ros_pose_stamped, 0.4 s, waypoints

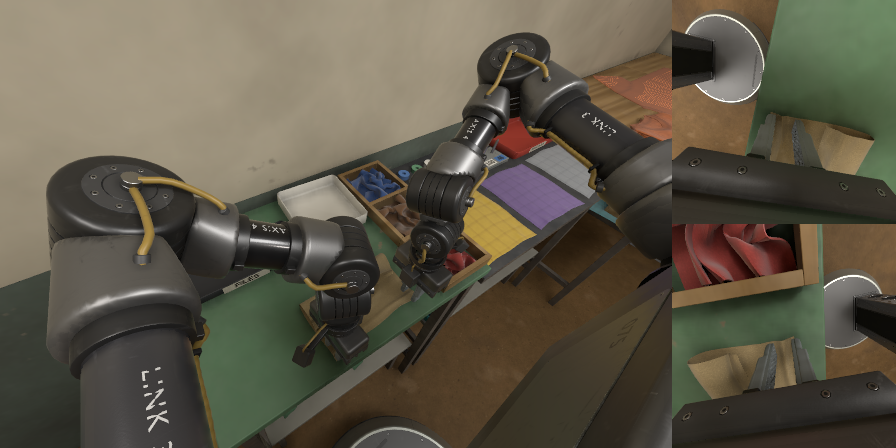R 357 -192 15, 0 -1 -100, -100 0 0, 21. L 359 21 16, 0 0 -100, 100 0 0, 24. Base. Camera 198 175 615, 52 -43 -74, -60 -80 5
right_pose: {position: {x: 0.3574, y: -0.1924, z: 0.0152}, orientation: {x: 0.707, y: -0.707, z: 0.003, w: 0.002}}
right_gripper: {position: 0.0213}
left_pose: {position: {x: 0.3589, y: 0.0207, z: 0.0158}, orientation: {x: -0.708, y: -0.706, z: 0.000, w: 0.003}}
left_gripper: {position: 0.0235}
base: {forward: 0.0000, left: 0.0000, turn_left: 0.000}

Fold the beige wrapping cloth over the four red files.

right_pose: {position: {x: 0.3578, y: -0.1926, z: 0.0113}, orientation: {x: 0.708, y: -0.707, z: 0.003, w: 0.002}}
left_pose: {position: {x: 0.3582, y: 0.0207, z: 0.0109}, orientation: {x: -0.708, y: -0.706, z: -0.001, w: 0.001}}
base: {forward: 0.0001, left: 0.0000, turn_left: 0.000}
